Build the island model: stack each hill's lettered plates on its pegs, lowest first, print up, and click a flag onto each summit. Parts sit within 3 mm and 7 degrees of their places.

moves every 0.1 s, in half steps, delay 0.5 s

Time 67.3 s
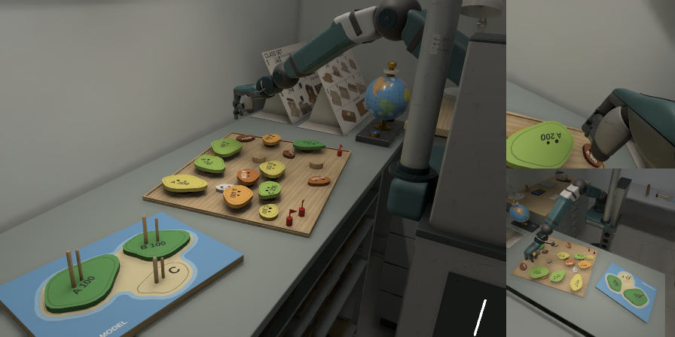C524 R491602588472594519439467572000t521544580i517547624m506544575e580518505

hold
hold
hold
hold
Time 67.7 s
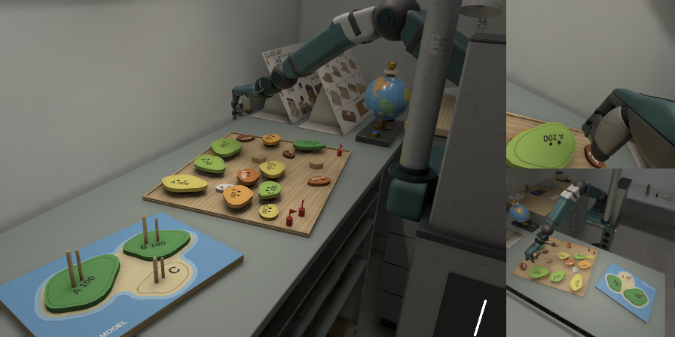C524 R490602587472594519439467572000t521544580i517547624m506544575e579518504

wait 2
R508524519500502500500
R517550539500506500500
R525572554500508500500
R525576554500508500500
R517572539
R506564519
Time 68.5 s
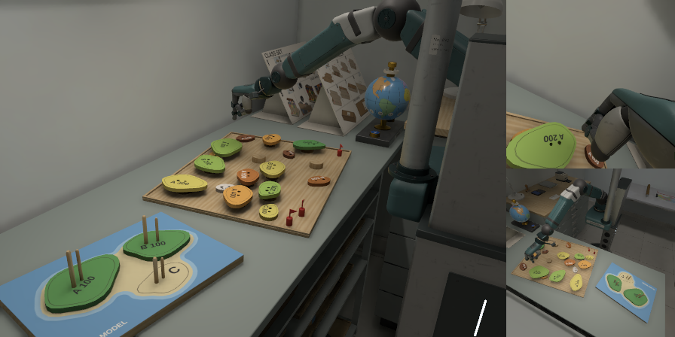C524 R490602587472594519439467572000t521544580i517547624m506544575e579518504

R495550503
R483536498500498502500
R469518501
R458508506500496500500
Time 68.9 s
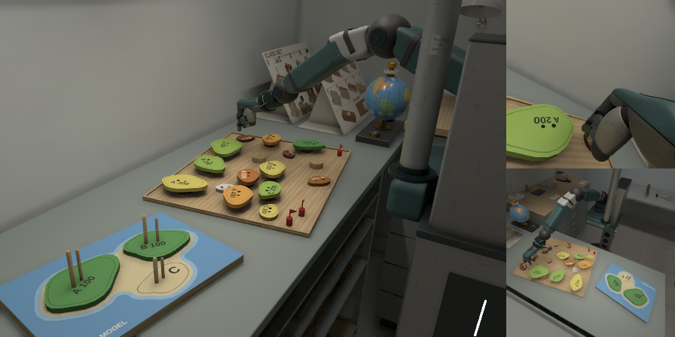C524 R494616597474594520442468575000t521544580i517547624m506544575e579529510

R454500505500496500500
R451498501500494500500
R452498495
R454500488502494501500
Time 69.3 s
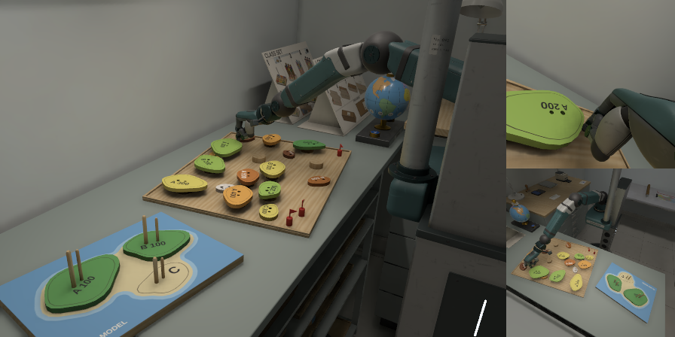C524 R492626598473594520442468575000t521544580i517547624m506544575e577538513

R457500481502494501500
R457498475500494500500
R461498472500494500500
R465500465500494500500
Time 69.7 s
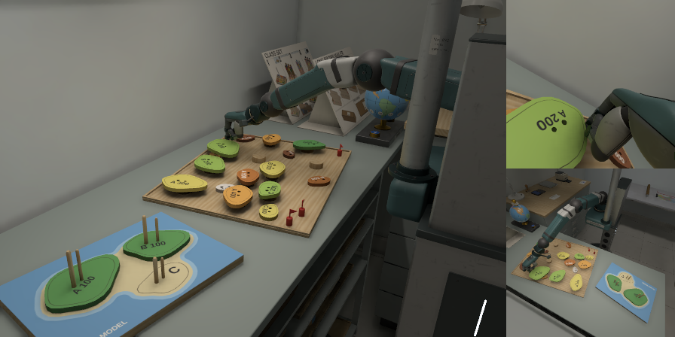C524 R483626598473594519440468573000t521544580i517547624m506544575e574548512

R470498460500494500500
R476498458500494500500
R483498455500494500500
R489500451500494500500
